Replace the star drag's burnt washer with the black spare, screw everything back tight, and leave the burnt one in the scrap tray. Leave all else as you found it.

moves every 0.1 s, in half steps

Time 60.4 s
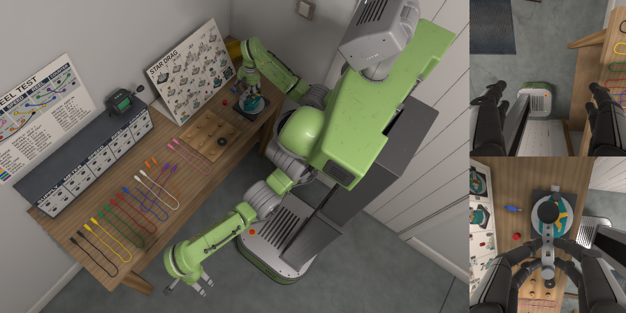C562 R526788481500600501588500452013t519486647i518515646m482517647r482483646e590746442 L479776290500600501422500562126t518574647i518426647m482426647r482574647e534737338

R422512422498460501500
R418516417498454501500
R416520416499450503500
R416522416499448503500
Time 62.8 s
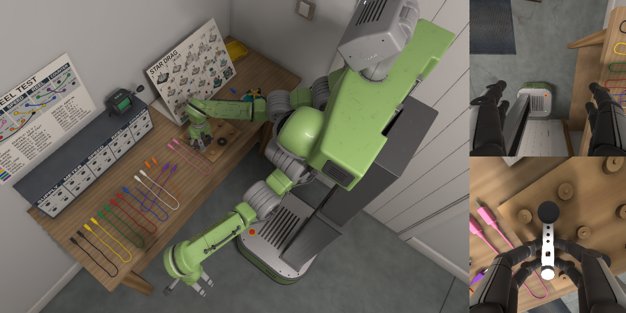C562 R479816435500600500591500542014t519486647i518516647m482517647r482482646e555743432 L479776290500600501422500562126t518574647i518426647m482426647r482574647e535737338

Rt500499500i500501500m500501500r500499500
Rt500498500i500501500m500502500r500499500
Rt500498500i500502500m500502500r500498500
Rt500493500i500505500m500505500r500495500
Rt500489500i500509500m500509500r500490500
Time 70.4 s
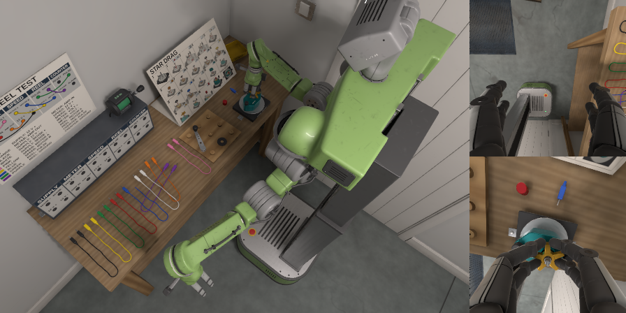C562 R536799494500600500540500592004t519490645i518510645m482519647r482480646e594744444 L479776290500600501422500562126t518574647i518426647m482426647r482574647e534737338

R506476504501546502500t500498500i500502500r500498500
R509492507498588501500t500491501i500509501m500506500r500494500
R509498507498610501500t500491501i500509501m500504500r500495500
R511498507500616500500t500492501i500508501m500501500r500498500
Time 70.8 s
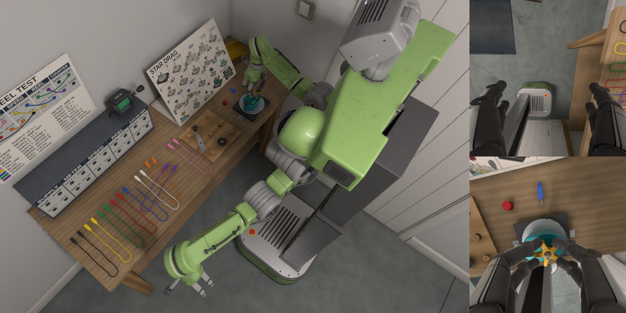C562 R536796495499600500574500567014t519485646i518514646m482522647r482478646e594745445 L479776290500600501422500562126t518574647i518426647m482426647r482574647e534737338

R513500506500616500500i500505501r500502500
R513500501500616500500
R515498499500614500500
R514498497500614500500i500501500
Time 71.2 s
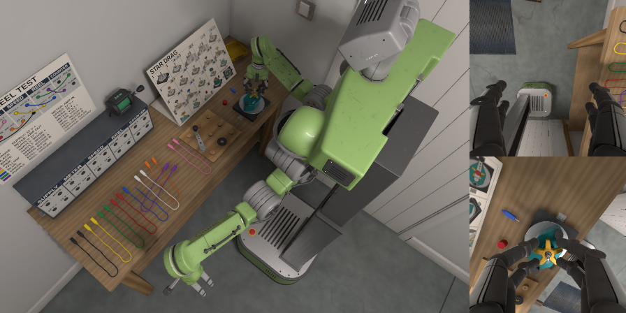C562 R539796496500600501598500479025t519479647i518521647m482522647r482478646e595749445 L479776290500600501422500562126t518574647i518426647m482426647r482574647e534737338

R513500495498614501500
R512500493500614500500
R509500490500616500500
R507500489500616500500
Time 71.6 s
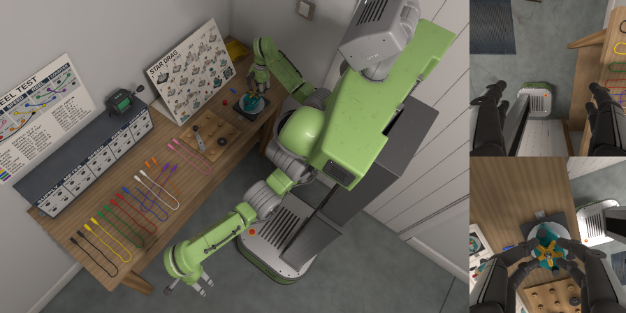C562 R541796494500600501550501413026t519479647i518521647m482521647r482479646e596753444 L479776290500600501422500562126t518574647i518426647m482426647r482574647e534737338

R504500488498614501500
R504500488498614501500
R500498489500614500500
R498500490500614500500e497506499
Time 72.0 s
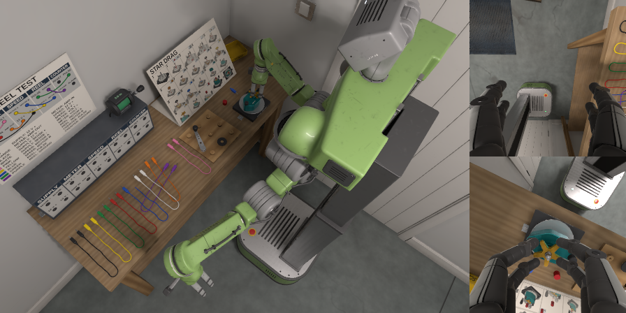C562 R541796492500600501469501405026t519479647i518521647m482521647r482479646e596757443 L479776290500600501422500562126t518574647i518426647m482426647r482574647e534737338

R495500491498614501500e497500499
R495500491498616501500e497498499
R493498492500616500500e496500500
R492498495500614500500e494500502
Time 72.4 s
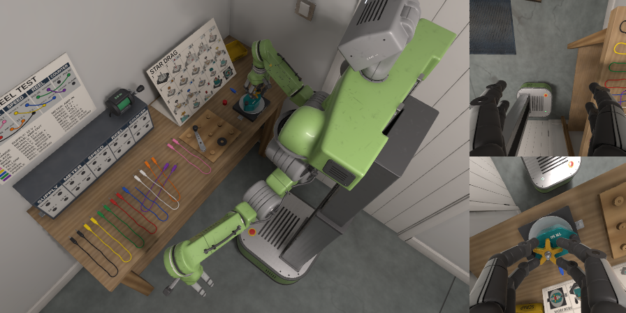C562 R540796490500600500408500460026t519479647i518521647m482521647r482479646e595757443 L479776290500600501422500562126t518574647i518426647m482426647r482574647e534737338

R491500499499614503500e495500504
R492500501499614503500e493500505
R492500503500616500500e493500505
R493500505500608500500e493500505
